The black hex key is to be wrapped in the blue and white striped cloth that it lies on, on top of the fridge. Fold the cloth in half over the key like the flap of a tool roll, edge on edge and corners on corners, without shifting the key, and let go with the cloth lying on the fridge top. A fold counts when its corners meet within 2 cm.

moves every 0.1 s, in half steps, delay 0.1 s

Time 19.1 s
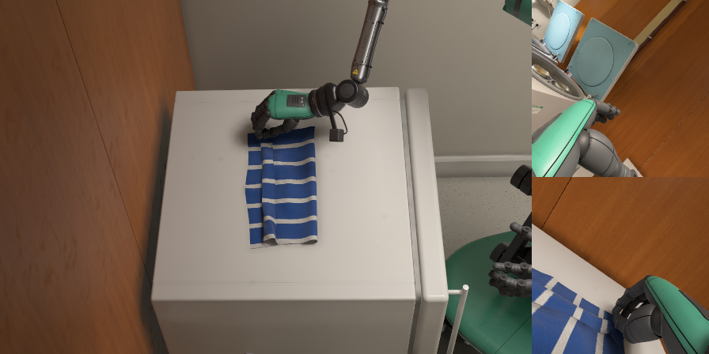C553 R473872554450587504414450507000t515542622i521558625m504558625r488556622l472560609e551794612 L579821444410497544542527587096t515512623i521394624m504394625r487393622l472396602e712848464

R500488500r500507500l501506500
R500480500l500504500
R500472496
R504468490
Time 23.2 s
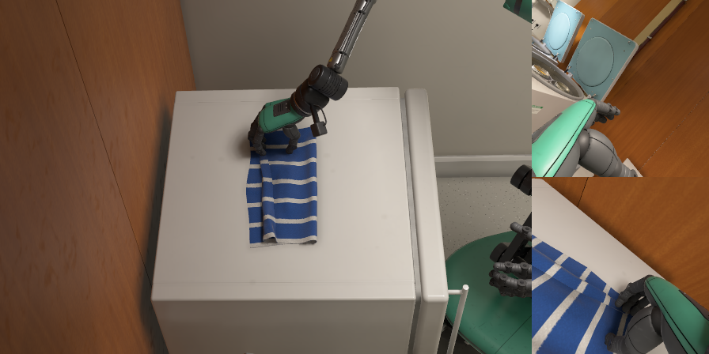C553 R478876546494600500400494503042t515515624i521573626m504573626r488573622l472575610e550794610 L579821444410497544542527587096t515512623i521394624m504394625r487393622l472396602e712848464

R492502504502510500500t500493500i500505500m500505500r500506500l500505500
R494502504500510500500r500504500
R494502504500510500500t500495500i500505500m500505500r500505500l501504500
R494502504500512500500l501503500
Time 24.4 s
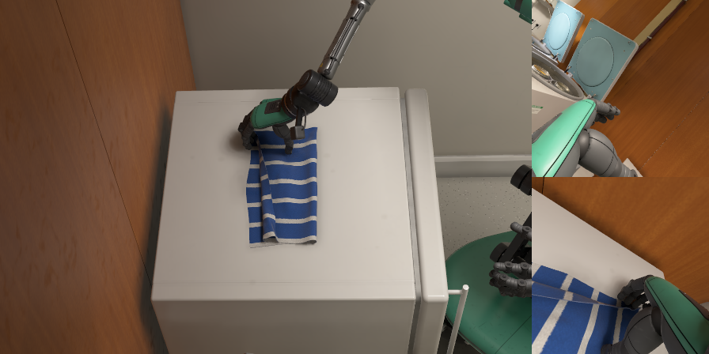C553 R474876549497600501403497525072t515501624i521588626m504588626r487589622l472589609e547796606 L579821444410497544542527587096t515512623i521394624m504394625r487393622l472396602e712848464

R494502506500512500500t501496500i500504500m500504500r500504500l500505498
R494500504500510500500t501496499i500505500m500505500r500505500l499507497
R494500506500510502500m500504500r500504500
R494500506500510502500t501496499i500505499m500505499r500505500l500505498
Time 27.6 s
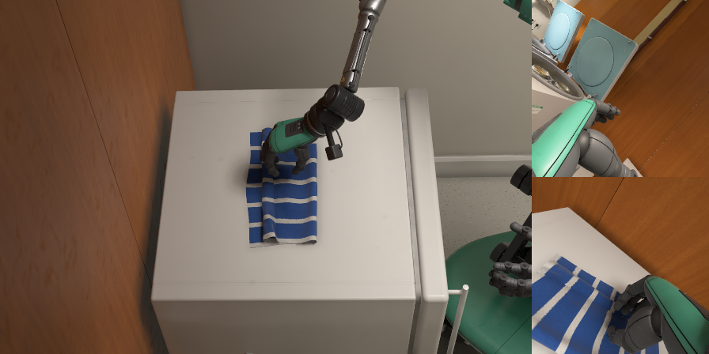C553 R484869525492600501400492502025t515526625i521567626m504567626r487567622l472569609e545799601 L579821444410497544542527587096t515512623i521394624m504394625r487393622l472396602e712848464

R504522492498496500500
R502524498
R500522500500500500500
R500520500
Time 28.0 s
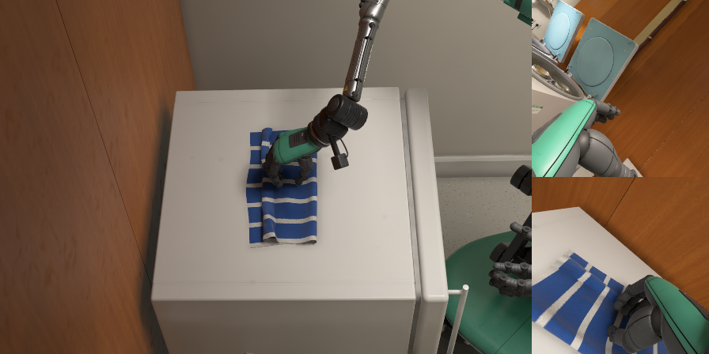C553 R485874523492600500400492498025t515527625i521567626m504567626r487567622l472569609e545800599 L579821444410497544542527587096t515512623i521394624m504394625r487393622l472396602e712848464

hold
R500504500
hold
Ri500500499
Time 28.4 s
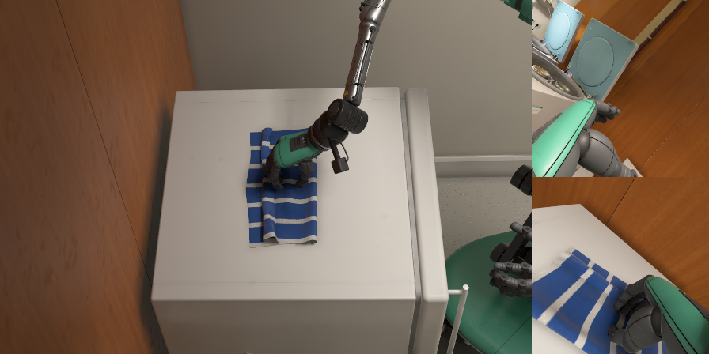C553 R486876523492600500400492498024t515527624i521567626m504567626r487567622l472569609e544801599 L579821444410497544542527587096t515512623i521394624m504394625r487393622l472396602e712848464

Rt501497500i500502499m500502499r500502500l500502500
R496504502500500498500t501496500r500503500
R492502502i500502500m500502500l500502500
R490502502500500498500t501493500i500503500m500504500r500504500l500504500
R492502500500500498500t500494500i500503500
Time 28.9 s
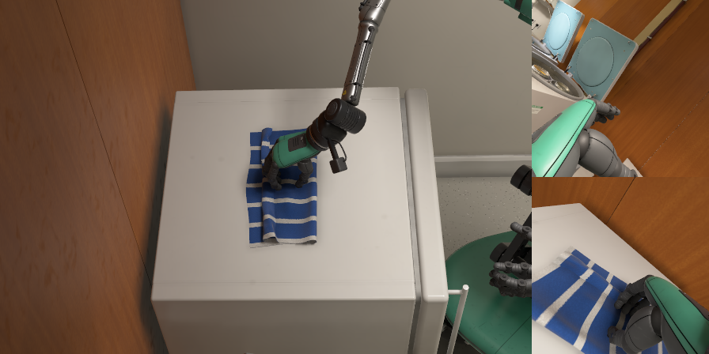C553 R485876523493600500400493498028t515525624i521569625m504569625r487569622l472571609e544801598 L579821444410497544542527587096t515512623i521394624m504394625r487393622l472396602e712848464

R492502500500500498500t500492500i500505500m500505500r500504500l500505500
R492502500500500498500r500503500
R492502500t500492500i500505500m500504500r500505500l500504500
R492502500t500493500m500503500l500503500
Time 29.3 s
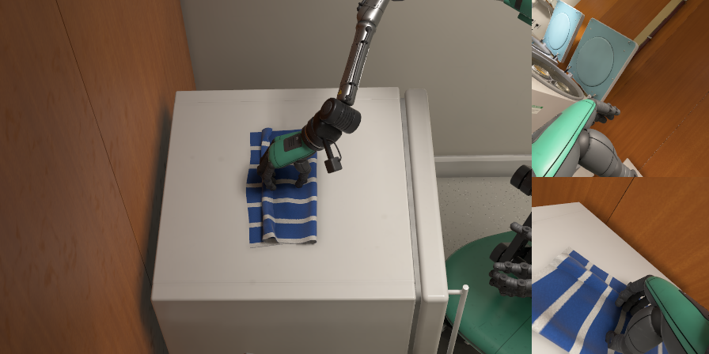C553 R483876523494600500400494499040t515518624i521574625m504574625r487574622l472576609e544801598 L579821444410497544542527587096t515512623i521394624m504394625r487393622l472396602e712848464

R492502500500500498500t501492500i500505500m500505500r500505500l500505500
R492502500
R492502500t501493500i500505500m500505500r500504500l500505500
R492502500r500503500
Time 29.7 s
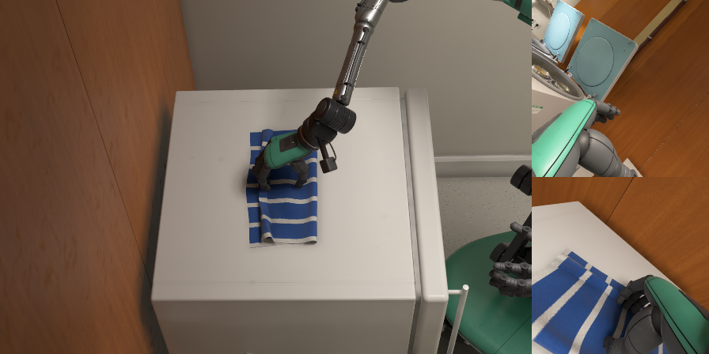C553 R481876523496600500400496499053t515511624i521579625m504579625r487579622l472581610e544802597 L579821444410497544542527587096t515512623i521394624m504394625r487393622l472396602e712848464

R492502502t501493500i500504500m500505500r500505500l500504500
R492502502i500503500
R492502500500500498500t500494500i500505500m501505500r500505500l500503500
R494502500
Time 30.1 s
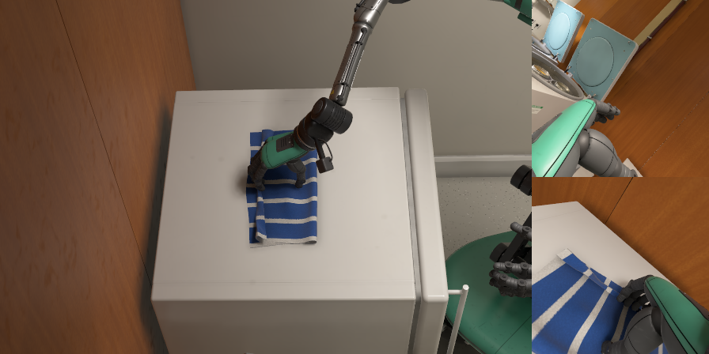C553 R480876523496600500400496498064t516505624i521583625m504584625r487584622l472587610e544802596 L579821444410497544542527587096t515512623i521394624m504394625r487393622l472396602e712848464

R496500500m500502500l500502499
Rt500499500
Rt499501501
Ri500498500r500498500l500502499
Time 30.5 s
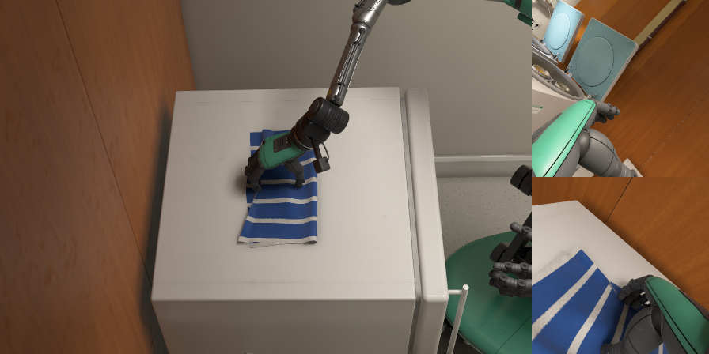C553 R479876523497600500400497499070t515502624i521587625m504587625r487587622l473587610e543802596 L579821444410497544542527587096t515512623i521394624m504394625r487393622l472396602e712848464

Rt500508500i500496500m500498500r500494500l500497499
Rt500513500i500494500m500497500
Rt501518499i499492500m500496500
Rt501515499i499492500m500495500r500496500l499497499
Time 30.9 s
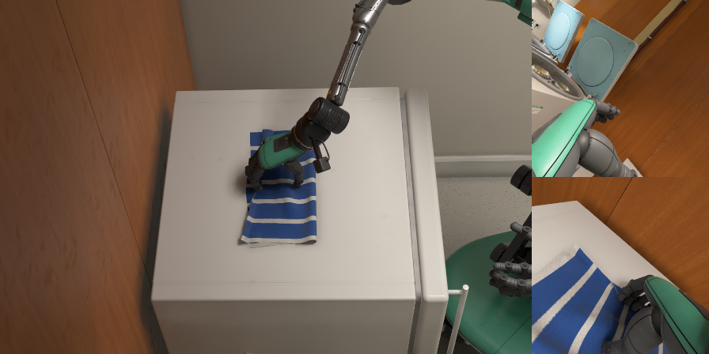C553 R479876523497600500400497498061t515508624i521583625m504585625r487583622l473583610e543802596 L579821444410497544542527587096t515512623i521394624m504394625r487393622l472396602e712848464

Rt500508499i500494500m500494500r500493500l499494500
Ri500495500m500493500r500491500l500492500
Rm500494500r500492500l500493500
Rr500494499l500495500
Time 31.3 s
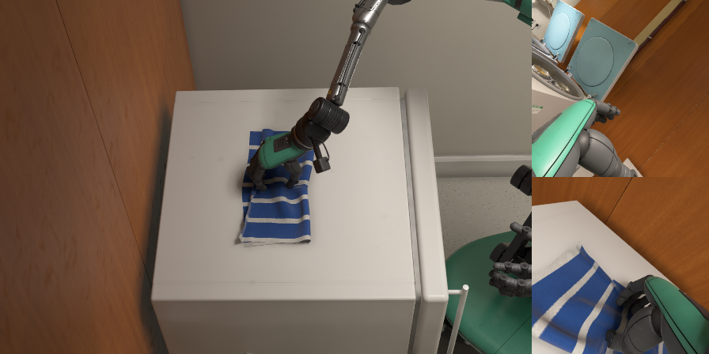C553 R479876523497600500400497499041t516521624i521575625m504578625r487575622l472577609e543802596 L579821444410497544542527587096t515512623i521394624m504394625r487393622l472396602e712848464

Rt500499501i500499500m500497500l500496500
Rr500497500
Ri500499500l500498500
Rm500499500l500498500
Rt499495501i500504501m500504501r500505501l500505501
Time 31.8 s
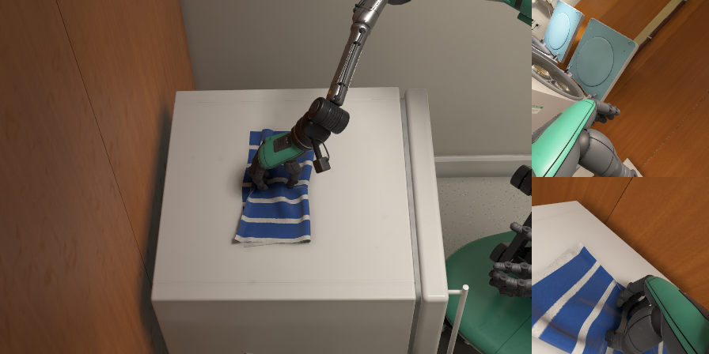C553 R479876523497600500400497499037t516520624i521572625m504573625r487568622l472571609e543802596 L579821444410497544542527587096t515512623i521394624m504394625r487393622l472396602e712848464

Rt499487501i500514501m500513501r500514501l500516501
R500502500t499482500i500519500m500518500r500520500l499522498
Rt500483499i500515499m500515499l500516497
Rt500486498r500512499l501509497
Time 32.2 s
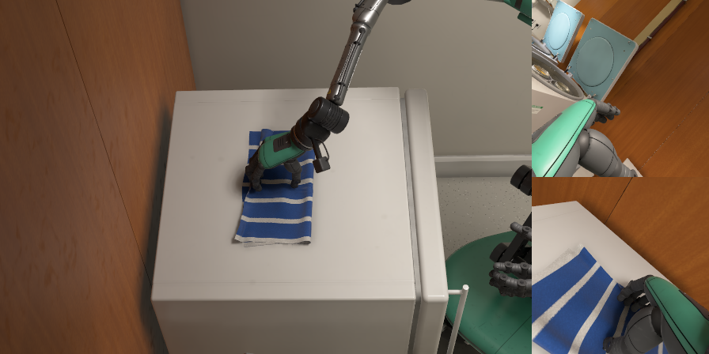C553 R479876523497600500400497499065t515507625i521588626m504588626r487585623l472589609e543802596 L579821444410497544542527587096t515512623i521394624m504394625r487393622l472396602e712848464

Rt501490499
hold
Rt501495499i500503500m500502500r500503500l500502499
R500500500t500496499r500503500
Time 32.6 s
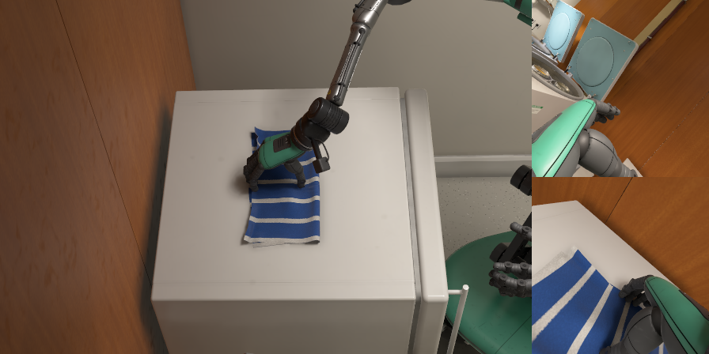C553 R479876523497600500400497498082t515496624i521593625m504593625r487593622l473595607e543802596 L579821444410497544542527587096t515512623i521394624m504394625r487393622l472396602e712848464

R498500500i500503500m500503500r500504500l500502499
R496500500t500496500i500503500m500504500r500504500l500502499
R494498500t500498500m500503500r500502500
R492498500t500496500i500504500m500506500r500504500l500503499
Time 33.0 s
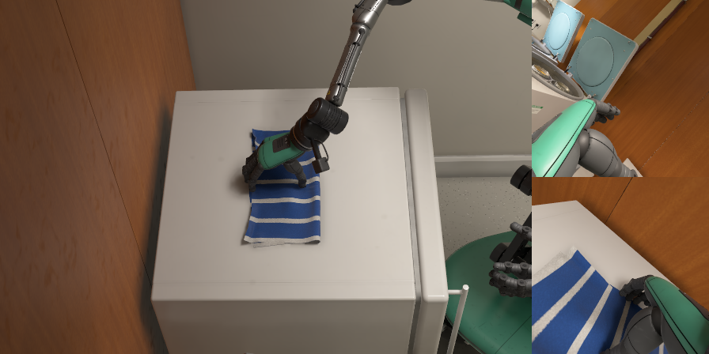C553 R478876523497600500400497498090t515492623i521597625m504597625r487598622l473597606e543802596 L579821444410497544542527587096t515512623i521394624m504394625r487393622l472396602e712848464

R492500500t500498500i500502500m500503500r500502500l500501500
R492500500i500504500m500505500r500505500l500504498
R494500500t500501501i500502500m500502500r500503500l500502499
R492498500t500499500i500504499m500505500r500505500l500504498
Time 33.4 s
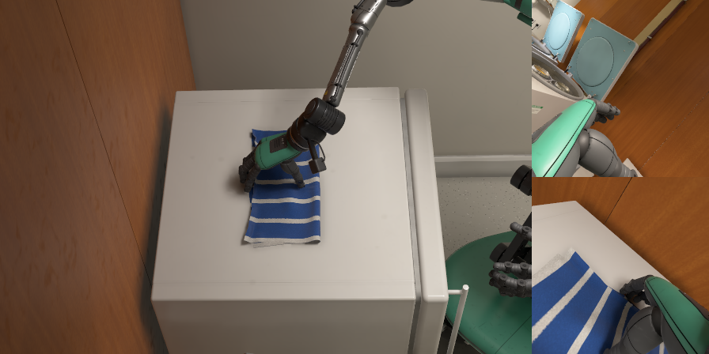C553 R477876523497600500400497498096t515489623i521602625m504602625r487602622l472601604e543802595 L579821444410497544542527587096t515512623i521394624m504394625r487393622l472396602e712848464

R492498500m500503500
hold
R498496500
R500486502
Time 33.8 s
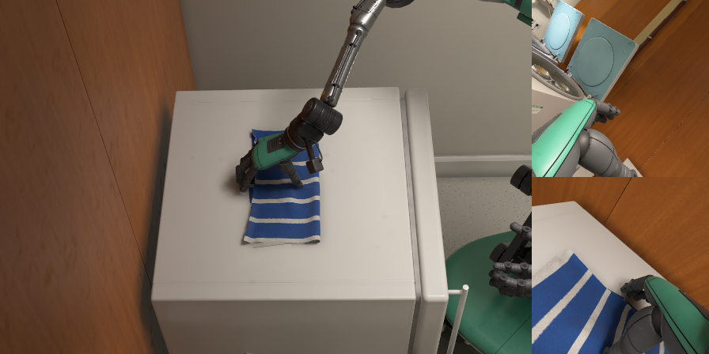C553 R476876523497600500400497498096t515488623i521605624m504605625r487606622l472604603e543803594 L579821444410497544542527587096t515512623i521394624m504394625r487393622l472396602e712848464

R500474502
R500456500
R500446500
R500462500
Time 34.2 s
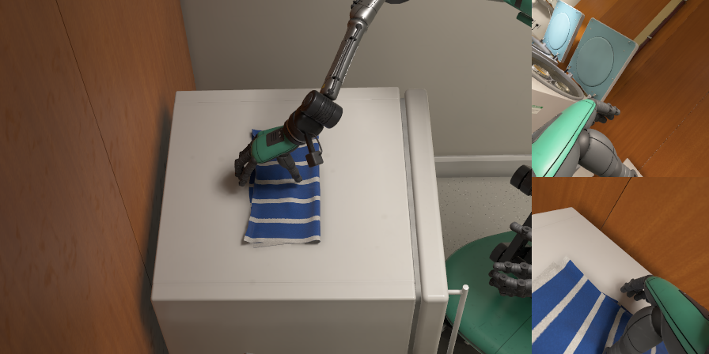C553 R476870523497600500400496498096t515488623i521605624m504605625r487606622l472604603e543801596 L579821444410497544542527587096t515512623i521394624m504394625r487393622l472396602e712848464

R500484500
hold
hold
R504500494500500502500t500502501i500493501m500497500r501498500l500498501
R507498486500500506500t500508501i500488501m500492500r501492500l500494503
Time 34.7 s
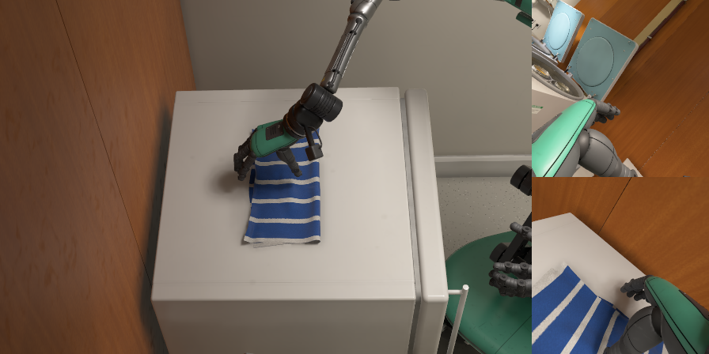C553 R476866523497600500400497499096t515488623i521605624m504605625r487606622l472604603e543799597 L579821444410497544542527587096t515512623i521394624m504394625r487393622l472396602e712848464

R511496478500500510500t500511501i500486501m500488500r500489500l500492504
R513496473499500514500t500513501i500488500m500488500r500489499
R515496471499500514500i500488500m500488500r500489500l500494503
R515496473501500514500i500489500m500488500r500489500l500493503
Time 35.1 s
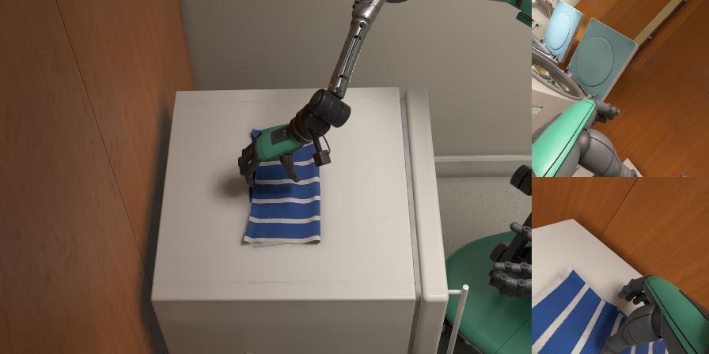C553 R477866519490600500401490499077t515499626i521589626m504593625r488595622l472596606e543801595 L579821444410497544542527587096t515512623i521394624m504394625r487393622l472396602e712848464

R515494473499500514500t500503498i500488500m500488500r500488500l500491502
R515496473499500514500t500508499i500488500m500488500r500488500l500489501
R513496471499500514500t500510500i500495500m500488500r500488500l500489500
R513498473501500514500t500511500i500496500m500495500r500495500l500489500e495506482
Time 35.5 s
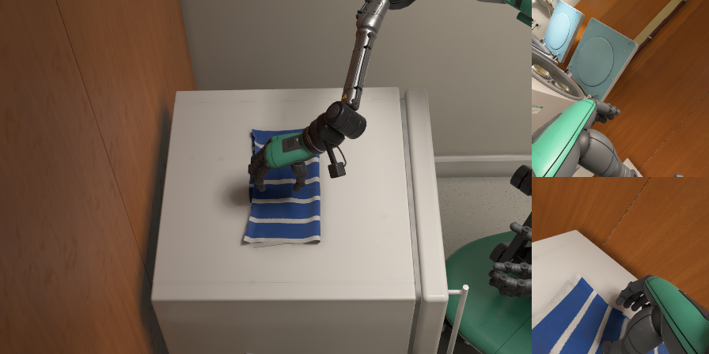C553 R480865513480598499402480498054t515507624i521574626m504578625r488580622l473585610e542803593 L579821444410497544542527587096t515512623i521394624m504394625r487393622l472396602e712848464

R513498475499500514500t500511500m500496500r500495500l500496500
R513498477499500516500t500502500i500499500m500499500r500496500l500495500
R511498478499500516500t500508499i500494499m500495499
R511500478499500514500t500502500i500499500m500499500l500499500
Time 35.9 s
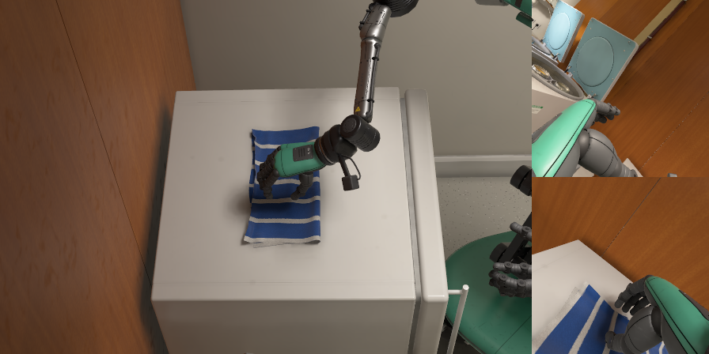C553 R482864508470595500405470498037t515519625i521570625m504571625r488572622l472575609e542805589 L579821444410497544542527587096t515512623i521394624m504394625r487393622l472396602e712848464

R509500480499500514500t500505500l500499500
R509502480499500514500t500510498i500497499m500498499
R511506476500500510500t500502500i500501500m500501500
R511510472
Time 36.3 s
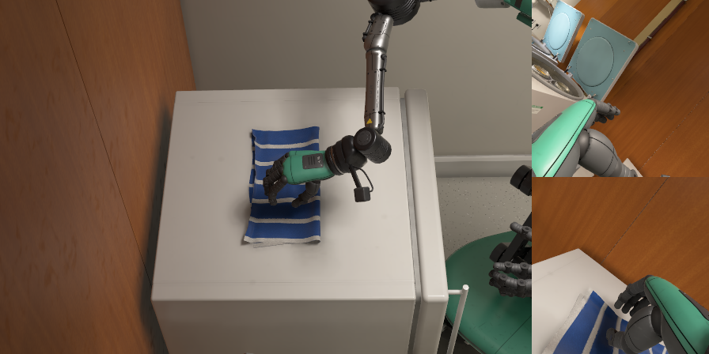C553 R483864503460592499408460498029t515525624i521568625m504569625r488570622l472573609e541807586 L579821444410497544542527587096t515512623i521394624m504394625r487393622l472396602e712848464

R509516474500500502500
R505522480
R503522486
R500520490
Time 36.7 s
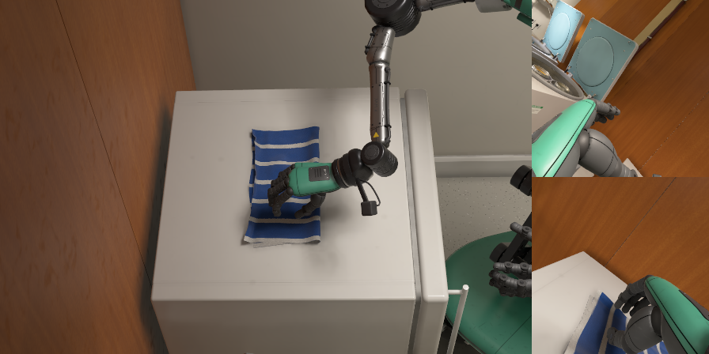C553 R485867498458591499409458498030t515524624i521569625m504570625r488570622l472573609e542811581 L579821444410497544542527587096t515512623i521394624m504394625r487393622l472396602e712848464

R500520496
R500522500
R500518500
R502512500
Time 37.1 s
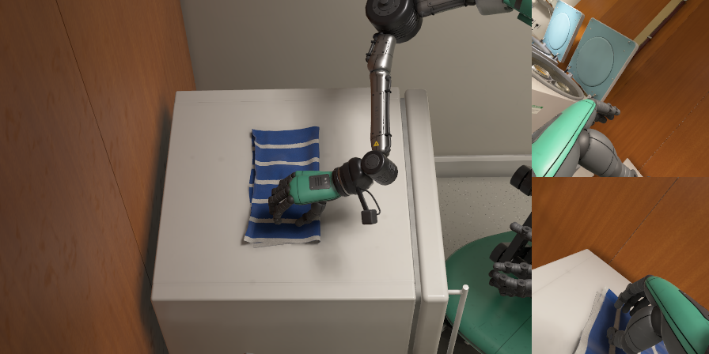C553 R485872497458591499409458498030t515524624i521569625m504570625r488570622l472573609e542813579 L579821444410497544542527587096t515512623i521394624m504394625r487393622l472396602e712848464

R512504499
R520500497
R526498495
R526500495e498498496
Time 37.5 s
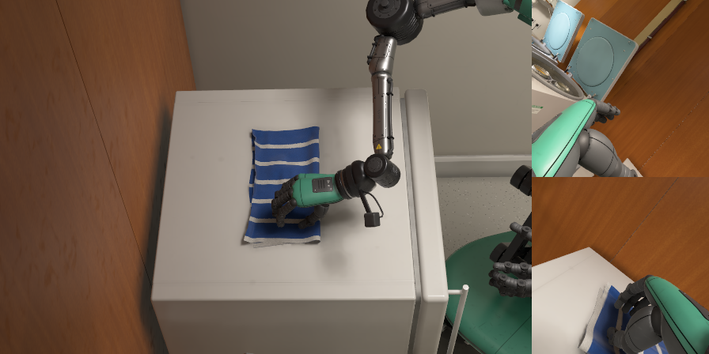C553 R487873497458591499409458498030t515524624i521569625m504570625r488570622l472573609e542814579 L579821444410497544542527587096t515512623i521394624m504394625r487393622l472396602e712848464

R526500495
R524498495
R526500497
R526500497
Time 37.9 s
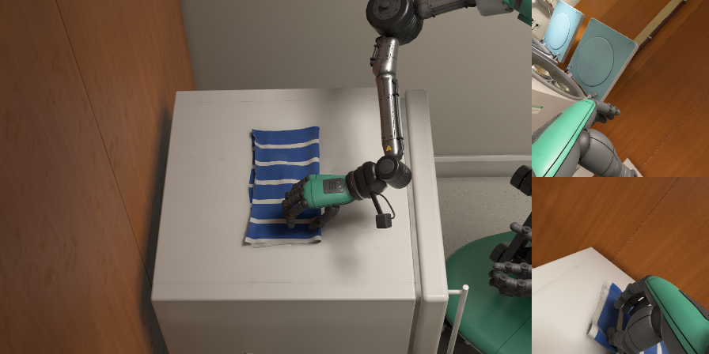C553 R492873496458591499409458498030t515524624i521569625m504570625r488570622l472573609e542814578 L579821444410497544542527587096t515512623i521394624m504394625r487393622l472396602e712848464

R526500495
R526498495
R526500495
R524498497
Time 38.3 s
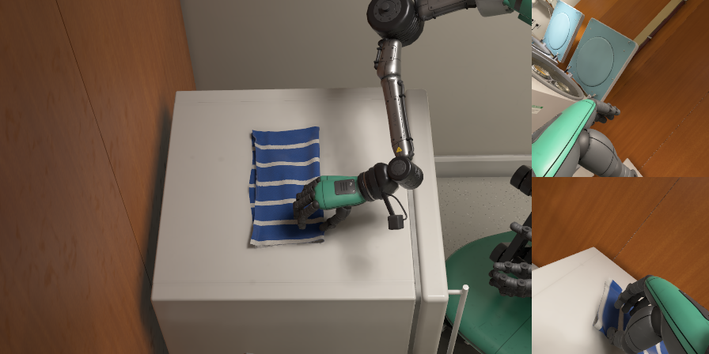C553 R498873495457590499410457498030t515524624i521569625m504570625r488570622l472573609e543815578 L579821444410497544542527587096t515512623i521394624m504394625r487393622l472396602e712848464

R516488499
R506474500
R500454500
R498442500
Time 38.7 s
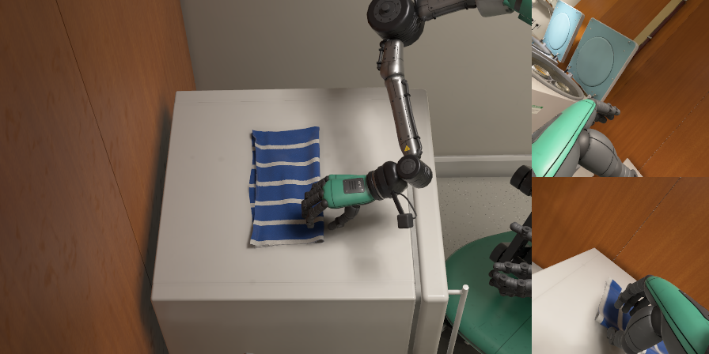C553 R501871494457591499410457498030t515524624i521569625m504570625r488570622l472573609e543815578 L579821444410497544542527587096t515512623i521394624m504394625r487393622l472396602e712848464

R500456500
R500482500
hold
hold
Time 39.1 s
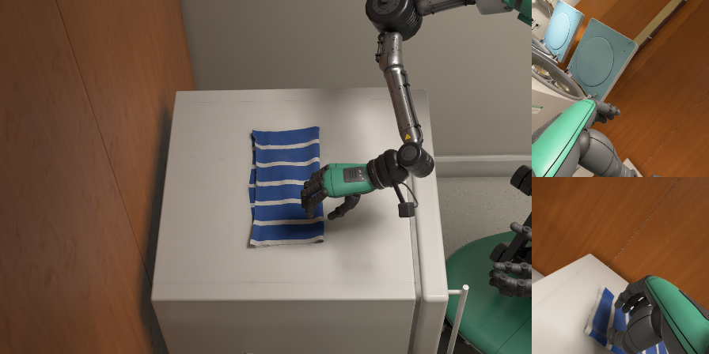C553 R501863494458591499409458498030t515524624i521569625m504570625r488570622l472573609e542812579 L579821444410497544542527587096t515512623i521394624m504394625r487393622l472396602e712848464

R476500497e496492494
R448500492e494490490
R420500489e495490484
R407502486e495494478
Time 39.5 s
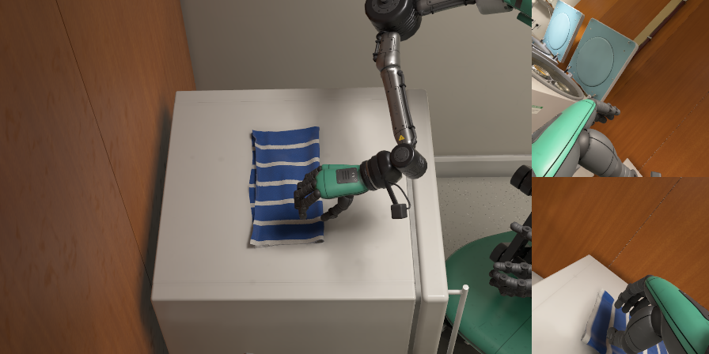C553 R496863494458591499409458498030t515524624i521569625m504570625r488570622l472573609e541811578 L579821444410497544542527587096t515512623i521394624m504394625r487393622l472396602e712848464

R397500485
R399504486
R405508486
R418516488
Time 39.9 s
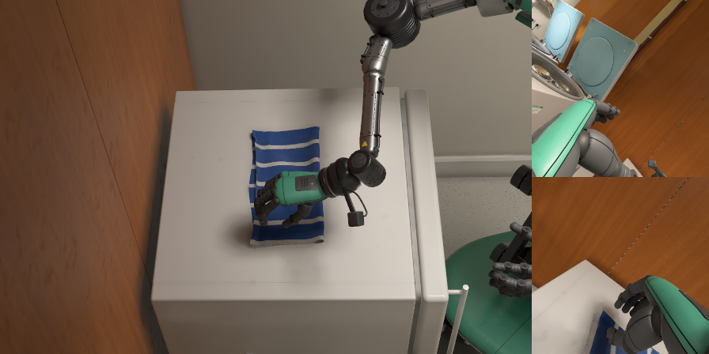C553 R476863491458591499409458498030t515524624i521569625m504570625r488570622l472573609e540811572 L579821444410497544542527587096t515512623i521394624m504394625r487393622l472396602e712848464

R440524493
R460530498
R478530499
R492530500
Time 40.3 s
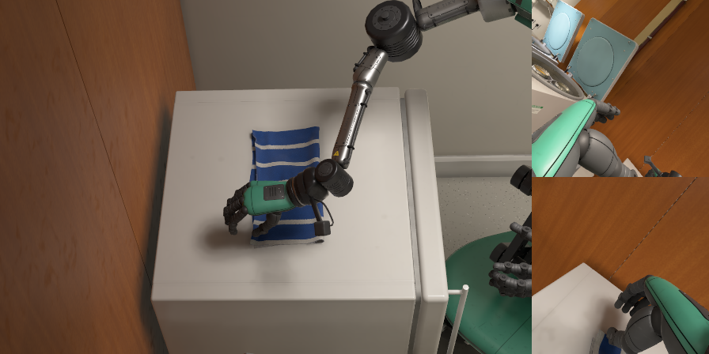C553 R463868489458591499409458498030t515524624i521569625m504570625r488570622l472573609e541812565 L579821444410497544542527587096t515512623i521394624m504394625r487393622l472396602e712848464

R498526500
R500522500
R500514500
R500508500
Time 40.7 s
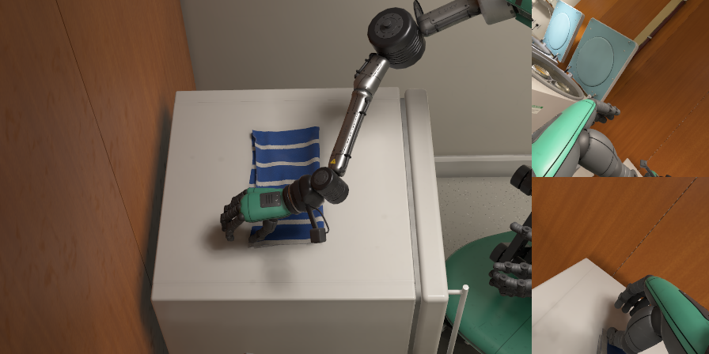C553 R461873489458591499409458498030t515524624i521569625m504570625r488570622l472573609e542815563 L579821444410497544542527587096t515512623i521394624m504394625r487393622l472396602e712848464

R500506500
Rt500498500
Rt500497501
R498502502t500496501
R498494502t500495501
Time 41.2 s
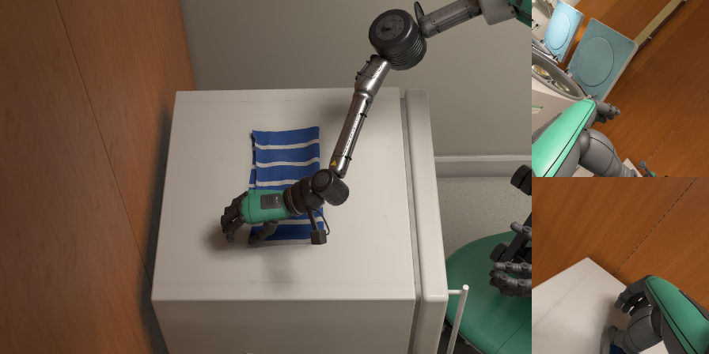C553 R462874489458591499409458498028t515526624i521569625m504570625r488570622l472573609e542815562 L579821444410497544542527587096t515512623i521394624m504394625r487393622l472396602e712848464

R500482502e492486506
R508464500t500496501
R516454501t500499500
R526452501t500502500
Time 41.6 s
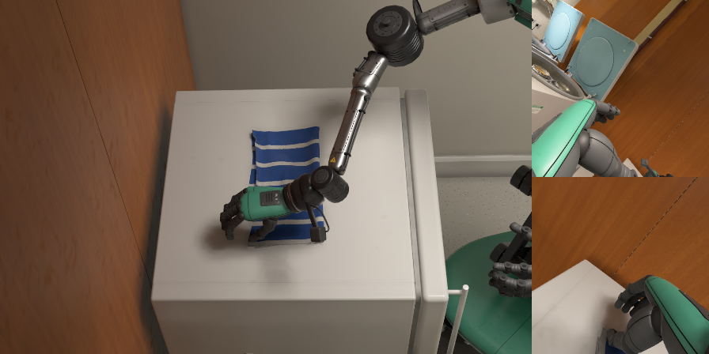C553 R462871489458591499409458498033t515522625i521569625m504570625r488570622l472573609e541813564 L579821444410497544542527587096t515512623i521394624m504394625r487393622l472396602e712848464

R528460501
R520476501
hold
hold
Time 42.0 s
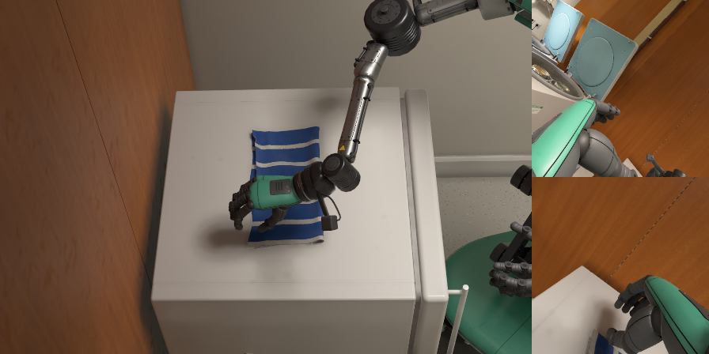C553 R467863489457590499410457498031t515523625i521569625m504570625r488570622l472573609e540810568 L579821444410497544542527587096t515512623i521394624m504394625r487393622l472396602e712848464

hold
R510478504t500495500i500506500m500505500r500506500l500505500
R521454513t500490500i500511500m500510500r500511500l500509500
R543440526500494502500l500509500
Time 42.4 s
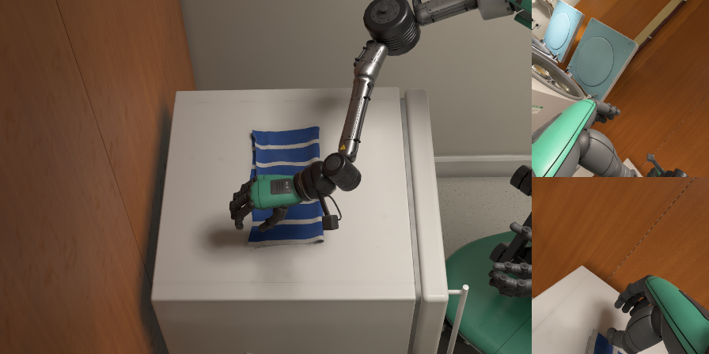C553 R468862489458591499409458498033t515523625i521571625m504571625r488571622l472574609e540810569 L579821444410497544542527587096t515512623i521394624m504394625r487393622l472396602e712848464

R562442537500486506500
R574448543500480508500e506466592
R578452545500478508500e510460591
R574458543500480506500
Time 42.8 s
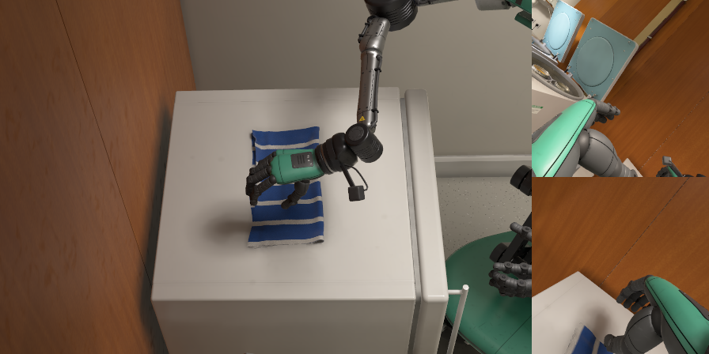C553 R479850496455589495411454491051t515514625i521580625m504580625r488581622l472583609e540805584 L579821444410497544542527587096t515512623i521394624m504394625r487393622l472396602e712848464

R568464539500482504500
R555472530500484504500
R541478522500488504500
R521488513
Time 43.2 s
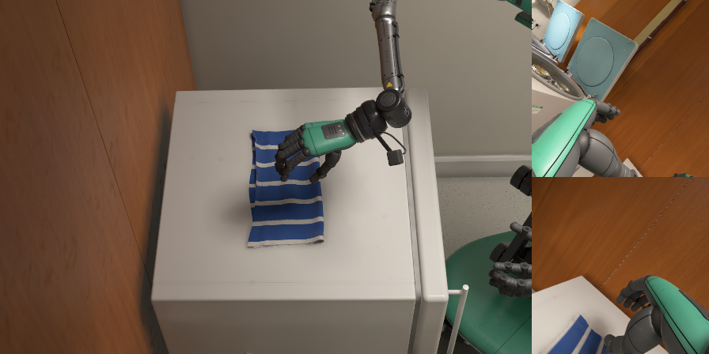C553 R493842503452587489415451480051t515514625i521580625m504580625r488581622l472583609e543798598 L579821444410497544542527587096t515512623i521394624m504394625r487393622l472396602e712848464

hold
hold
hold
R500500500
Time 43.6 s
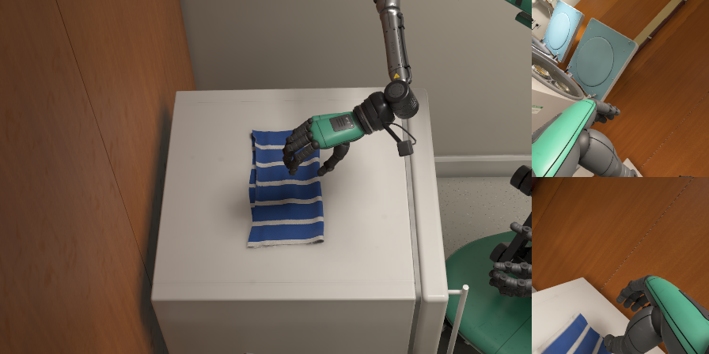C553 R495841505452587487416450478051t515514625i521580625m504580625r488581622l472583609e545796601 L579821444410497544542527587096t515512623i521394624m504394625r487393622l472396602e712848464

hold
hold
hold
hold
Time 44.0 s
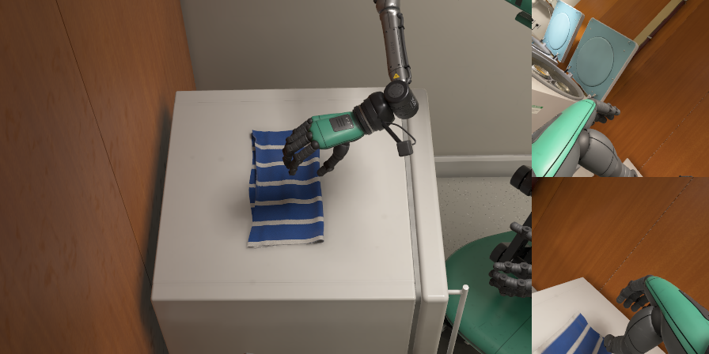C553 R495841505452587487416450478051t515514625i521580625m504580625r488581622l472583609e545797601 L579821444410497544542527587096t515512623i521394624m504394625r487393622l472396602e712848464

hold
hold
hold
hold
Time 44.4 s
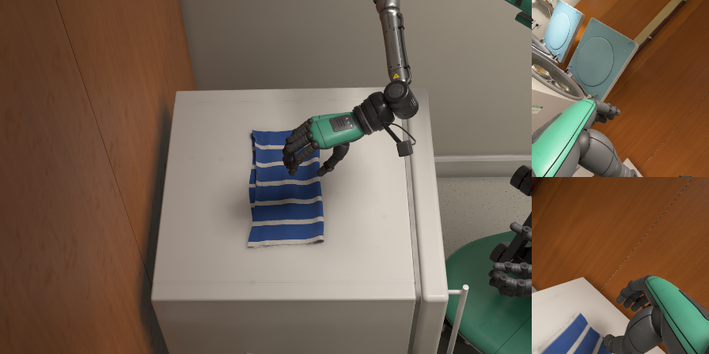C553 R495841505452587487416450478051t515514625i521580625m504580625r488581622l472583609e545797601 L579821444410497544542527587096t515512623i521394624m504394625r487393622l472396602e712848464

done
